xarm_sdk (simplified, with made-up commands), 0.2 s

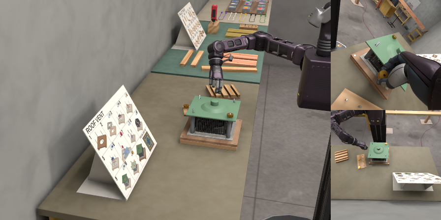R 484 -93 159, 0 0 -100, -25 97 0, 20, tips 14 22 106, 18 55 106, 4 54 106, -8 34 55, -18 33 50. Base. Camera 264 1825 951, 22 -88 -43, -97 -25 2
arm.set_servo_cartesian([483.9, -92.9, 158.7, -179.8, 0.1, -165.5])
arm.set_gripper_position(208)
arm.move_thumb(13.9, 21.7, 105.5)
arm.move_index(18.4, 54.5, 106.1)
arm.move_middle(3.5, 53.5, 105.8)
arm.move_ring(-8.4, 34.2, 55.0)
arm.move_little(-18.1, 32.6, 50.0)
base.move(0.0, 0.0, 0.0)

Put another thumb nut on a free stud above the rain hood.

arm.set_servo_cartesian([446.0, -61.3, 181.2, -179.8, 0.1, -155.3])
arm.set_gripper_position(50)
arm.move_thumb(13.7, 38.3, 101.4)
arm.move_index(17.8, 47.7, 104.3)
arm.move_middle(4.1, 44.7, 102.5)
arm.move_little(-17.9, 32.6, 50.1)
